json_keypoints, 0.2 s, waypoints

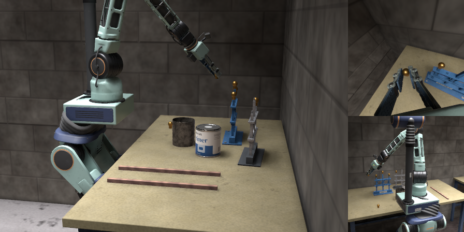R 452 325 268, 55 44 -71, 63 -78 0, 20. Base. Camera 611 -1696 533, -17 96 -23, 98 17 0
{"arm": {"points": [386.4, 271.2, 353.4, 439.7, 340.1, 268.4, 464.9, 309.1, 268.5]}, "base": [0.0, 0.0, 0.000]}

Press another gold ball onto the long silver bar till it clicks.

{"arm": {"points": [395.7, 254.4, 364.5, 453.7, 316.8, 279.5, 466.6, 301.6, 279.5]}, "base": [0.2, 0.3, 0.000]}
